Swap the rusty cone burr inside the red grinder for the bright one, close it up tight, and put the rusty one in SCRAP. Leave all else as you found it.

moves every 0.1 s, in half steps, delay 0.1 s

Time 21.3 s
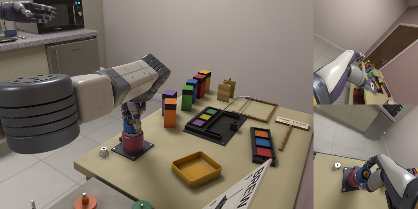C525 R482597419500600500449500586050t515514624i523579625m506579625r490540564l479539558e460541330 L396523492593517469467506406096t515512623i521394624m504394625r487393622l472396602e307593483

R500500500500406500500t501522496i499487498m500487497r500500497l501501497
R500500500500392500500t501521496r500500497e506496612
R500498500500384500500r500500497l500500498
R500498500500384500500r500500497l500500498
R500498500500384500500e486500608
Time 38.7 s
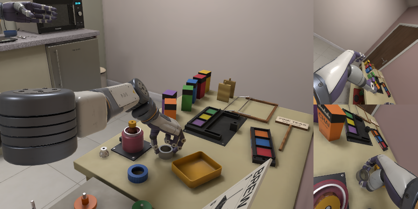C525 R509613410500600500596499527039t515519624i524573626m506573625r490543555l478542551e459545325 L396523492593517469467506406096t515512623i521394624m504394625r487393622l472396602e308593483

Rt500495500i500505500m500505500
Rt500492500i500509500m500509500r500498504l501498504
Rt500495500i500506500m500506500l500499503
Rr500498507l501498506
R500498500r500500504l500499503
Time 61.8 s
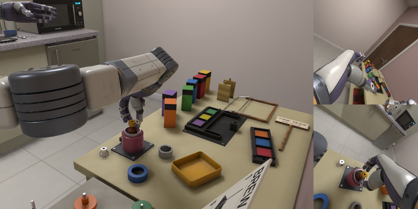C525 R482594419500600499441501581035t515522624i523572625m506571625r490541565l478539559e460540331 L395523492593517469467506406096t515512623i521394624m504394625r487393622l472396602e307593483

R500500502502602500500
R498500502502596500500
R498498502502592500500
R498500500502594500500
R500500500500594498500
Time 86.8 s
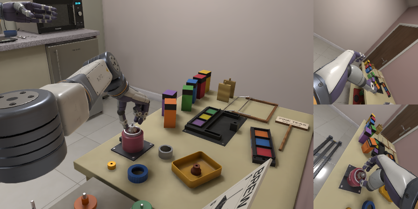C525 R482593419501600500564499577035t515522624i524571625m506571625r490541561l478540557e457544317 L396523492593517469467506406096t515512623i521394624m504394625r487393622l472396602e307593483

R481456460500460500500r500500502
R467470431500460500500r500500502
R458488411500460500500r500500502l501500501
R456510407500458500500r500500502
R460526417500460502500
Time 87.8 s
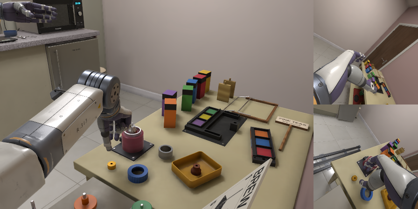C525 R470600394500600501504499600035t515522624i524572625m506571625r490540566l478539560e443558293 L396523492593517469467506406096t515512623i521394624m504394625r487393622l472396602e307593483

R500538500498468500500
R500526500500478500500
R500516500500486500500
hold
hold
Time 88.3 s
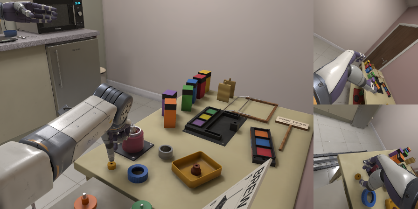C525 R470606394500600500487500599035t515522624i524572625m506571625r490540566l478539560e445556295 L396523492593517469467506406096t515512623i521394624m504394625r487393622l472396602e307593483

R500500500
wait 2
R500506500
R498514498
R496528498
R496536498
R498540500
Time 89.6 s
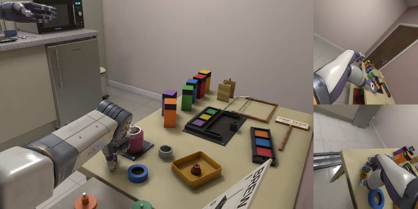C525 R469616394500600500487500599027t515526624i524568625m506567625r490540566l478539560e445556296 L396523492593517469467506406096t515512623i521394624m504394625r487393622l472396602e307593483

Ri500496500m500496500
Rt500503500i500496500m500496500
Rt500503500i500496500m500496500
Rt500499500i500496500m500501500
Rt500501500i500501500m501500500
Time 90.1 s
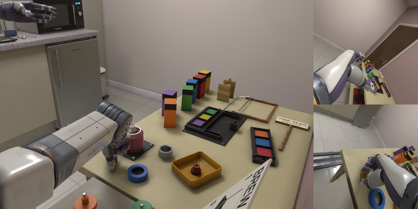C525 R469616394500600500487500599019t515528624i524562625m506562625r490540566l478539560e445556295 L395523492593517469467506406096t515512623i521394624m504394625r487393622l472396602e307593483

Rt501507499i499499500m500497499r500500499l501500499
Rt501512497i499497499m500495498r500500497l501500497
R500496500500494500500t501507498i499497499m500497499
R500490500500484500500t500507498m500496498r500500497l501500497
R500476502500474500500t500508498i499496498m500495498r500500497l501500497
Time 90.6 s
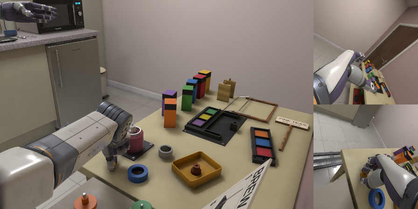C525 R469616394500600500485500599018t515530624i523563625m506562625r490540563l479539557e445556296 L395523492593517469467506406096t515512623i521394624m504394625r487393622l472396602e307593483

R500462502500464500500
R500444502500458500500t500509498i500495499r500500497l500500498
R500426500500454500500l500500498
R504410508500454500500t501511497m499494498r500501497l500501498
R510400518498454500500t501512497i499494499
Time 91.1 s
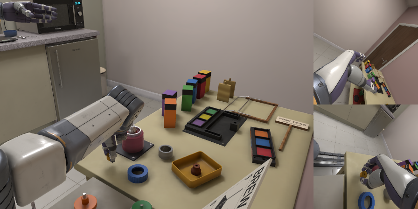C525 R469604394501600500456500590017t515530624i524562625m507562625r490540559l479539553e449553301 L396523492593517469467506406096t515512623i521394624m504394625r487393622l472396602e307593483

R519410540498456500500t501513496i499494498m499493497l500501499
R531434561498456500500t501514496i499493498r500501499l500501499e542436601
R539462575500454500500
R541484575500454500500m500493498r499501499l500501499
R535498569500456500500
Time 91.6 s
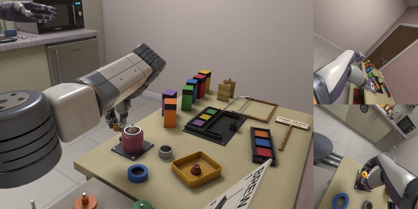C525 R474588404501600500429500570016t515530624i524562625m506561625r490541557l479541552e457542318 L396523492593517469467506406096t515512623i521394624m504394625r487393622l472396602e308593483

R531504561500456500500
R523508548500458500500r500502499
R517512536500462500500
R512514524500470500500
R508512514500480498500
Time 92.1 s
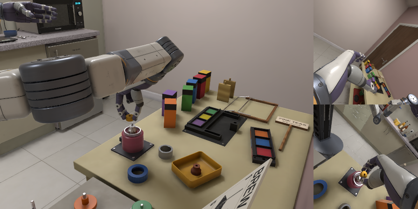C525 R481589417500600500409500541016t515530624i524562625m506561625r490543556l478541551e461538344 L396524492593517469467506406096t515512623i521394624m504394625r487393622l472396602e308593483

R504508506
R502504500
hold
hold
R500502500
R500506500
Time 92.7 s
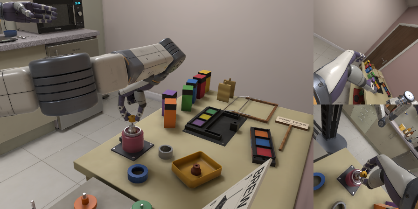C525 R482591419501600500406500533016t515530624i524562625m506561625r490543556l478541551e461539349 L396523492593517469467506406096t515512623i521394624m504394625r487393622l472396602e308593483

R500512498
R500516498
R500516500
R500514500e502498506
R500510500
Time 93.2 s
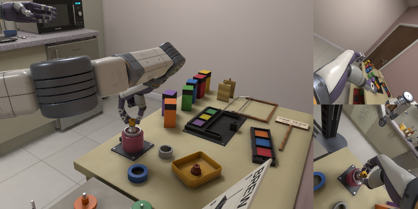C525 R482594419501600500406500533016t515530624i524562625m506561625r490543556l478541551e461540348 L396523492593517469467506406096t515512623i521394624m504394625r487393622l472396602e308593483

R500506500498500500500
hold
hold
hold
R500502498500514500500t501517495i498492497m500491496
R500502498500532500500i498491497
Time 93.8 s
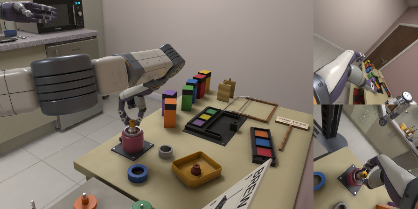C525 R482595419500600500406501533016t515530624i524561625m506561625r490543556l478541551e461539349 L395523492593517469467506406096t515512623i521394624m504394625r487393622l472396602e308593483

R500500498500556500500
R500500498500574500500t502518494
R500500498502596500500e490500398
R500500498502612500500
R500500498502614500500
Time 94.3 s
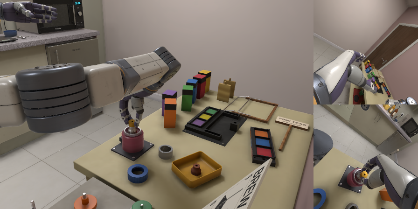C525 R482595419500600499430501571016t514530624i524561625m506561625r490543556l478541551e461540335 L396524492593517469467506406096t515512623i521394624m504394625r487393622l472396602e307593483

R500500498502608500500
R500500500502602500500e481502436
R500500500500598500500
R500500500500592500500e492512474
R500500500500592498500e498524486
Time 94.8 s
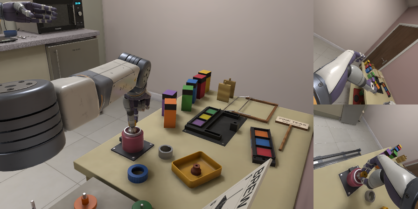C525 R482595419500600499516501599016t514531624i524561625m506561625r490543556l478541551e456541317 L395523492593517469467506406096t515512623i521394624m504394625r487393622l472396602e307593483

R500500498500594498500t504517495m500490496
R500500500500598498500e508506518
R500500500500606500500
R498500500500612500500
R498500500498618500500
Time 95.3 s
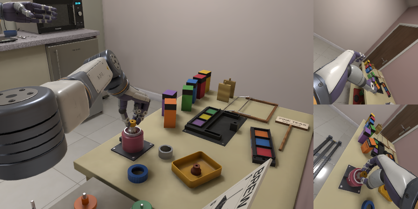C525 R482595419499600500581500558016t515531624i524562625m507561625r490543556l478541551e458542322 L396524492593517469467506406096t515512623i521394624m504394625r487393622l472396602e308593483

R500500500498622498500
R500500502498624498500e512462616
R500500502498624498500e504462622
R500498500498624500500
R500500500498624500500e492480610
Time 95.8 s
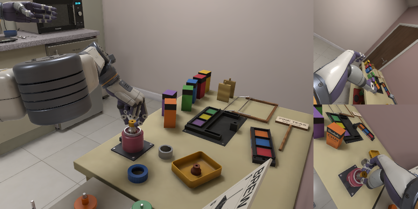C525 R482595419500600501594500466016t515530624i524561625m507561625r490543556l478541551e461535347 L395523492593517469467506406096t515512623i521394624m504394625r487393622l472396602e308593483

R500500500498624500500e486480602
R500500502498620500500e480474592
R500498502498608500500e481482576
R500500502500592500500t501512497i499494498m500495498e483486560
R500500500500568500500t500503500i500499500m500499500
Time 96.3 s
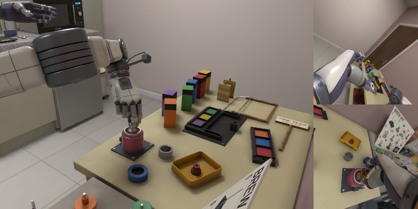C525 R482595419500600500535500406016t515530624i524561625m507561625r490543556l478541551e458531364 L395523492593517469467506406096t515512623i521394624m504394625r487393622l472396602e307593483

R500498500500548500500t500498500i500502500m500501500
R500500500500526502500t501497500i500504500m500503500
Rt501494500i500507500m500508500r500499501l500500501
Rt501493500i500508500m500510499r500498504l500500503
Rt500496500m500507500r500499503l500499503
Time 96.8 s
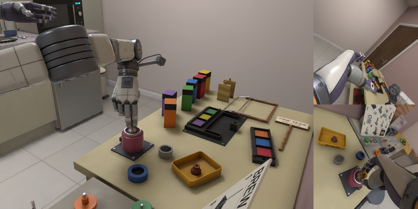C525 R482595419500600500500500400024t515526624i524565625m507565625r490543556l478541551e457532369 L396523492593517469467506406096t515512623i521394624m504394625r487393622l472396602e308593483

Rr500498506l501498505
R500500500500492500500r500500504l500499503
R500500500500478500500m500499500r500500504l500500503
R500500500500456500500r500500502l500500502e500484484
R500500500500434500500r500500502
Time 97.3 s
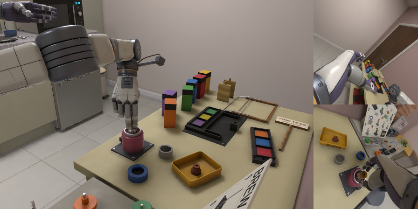C525 R482595419500600500508500400035t515522624i524571625m507572625r490541563l478540557e457531368 L396523492593517469467506406096t515512623i521394624m504394625r487393622l472396602e308593483

R500498500500410500500l501500501
R500500500500392500500r500500502l501500501e507480436
R500500500500380500500r500499501
R500500500500376500500r500499501
R500500500500378500500
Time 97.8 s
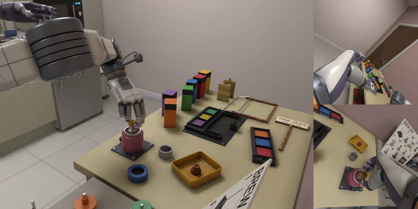C525 R482595419500600500577500436034t515522624i524571625m507571625r490541566l479540559e458527353 L395523492593517469467506406096t515512623i521394624m504394625r487393622l472396602e308593483

R500500498500376500500
R500500500500374500500e506560374
R500500498500374500500
R502500498502380500500
R502500498502386500500
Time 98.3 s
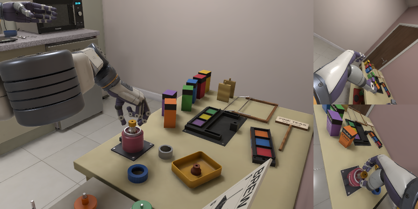C525 R482595419500600499595500532034t515522624i524571625m507571625r490540566l479540559e459539326 L395523492593517469467506406096t515512623i521394624m504394625r487393622l472396602e307593483

R500500500502392502500
R502500500500398502500
R502500500502404502500
R504500500502408502500e498506494
R502500500502410500500
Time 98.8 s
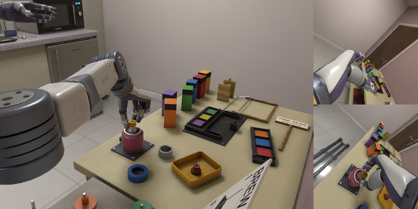C525 R482595419500600499539501592034t515522624i524571625m507571625r490540566l479540559e456544316 L395523492593517469467506406096t515512623i521394624m504394625r487393622l472396602e307593483

R502498500500408500500
R500500500500400500500e515512542
R500500500500392500500
R500502500500384502500
R500500502500380500500
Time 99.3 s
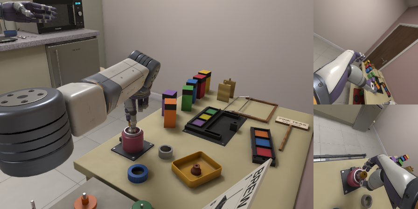C525 R482595418500600499470501595034t515522624i524571625m507571625r490540566l479540559e459546323 L395523492593517469467506406096t515512623i521394624m504394625r487393622l472396602e307593483

R500500502500374500500e516492622
R500502502500374500500t500502500i500499500m500499500
R500500500500374500500t500505500i500496500m500495500
R500500500498374500500t500505500e490492626
R500500500498384500500t500505500i500495500m500495500
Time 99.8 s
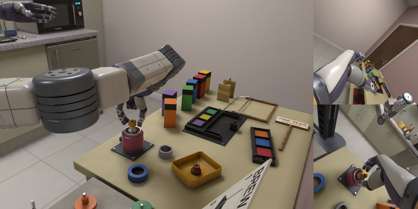C525 R482595419500600501402500518029t515525625i524569625m507568625r490540566l479540559e462545355 L396523492593517469467506406096t515512623i521394624m504394625r487393622l472396602e307593483

R500500500498396498500t500505500i500496500m500495500e482472590
R500500500498416498500t500504500i500496500m500495500e481458566
R500498498498438498500t499500500i500495500m500495500e481450546
R500498498i500495500m500499500
R502498498498502498500i500495500
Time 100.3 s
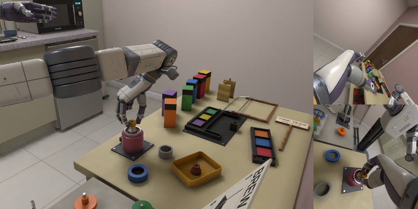C525 R482595419499600501414500450020t516527625i524562625m507562626r490540566l479540559e458537369 L396523492593517469467506406096t515512623i521394624m504394625r487393622l472396602e307593483

R502500500498538498500t499506499i499499500m499497499
R502500500498566498500t500513496i498496498m499493497r500500498l500500499e509500464
R502500500500588500500t501516496i498494498m499492497r500500497l500500497
R500500500500608500500t502514496i499494498r500500497
R500500498502618500500i499493498m500492497r500500497l501501498
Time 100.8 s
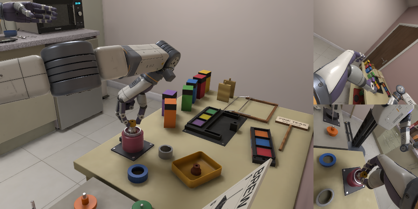C525 R482595419500600499400500490017t515530624i524562626m506561625r490540564l479540557e460538359 L396524492593517469467506406096t515512623i521394624m504394625r487393622l472396602e308593483

R500500498500624500500r500500497l501501498
R500500498500626500500t502516495i499492497m500491496r500500497l501501498
R500500498500626500500t502517495i499491497m500490496r500500497l500500498e490504368
R500500498502622498500t502518494i498491497r500500497l500500498
R500500498502616498500l500500498
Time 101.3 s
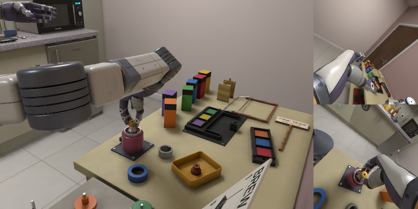C525 R482595419500600499430501572016t515530624i524561625m506561625r490540560l479541554e461540336 L396523492593517469467506406096t515512623i521394624m504394625r487393622l472396602e308593483

R500500498502608498500r500501498l500501498e480506416
R500500498500600500500
R500500500500592500500
R500500500500590498500t503518495r499501499e493520472
R500500498500592498500
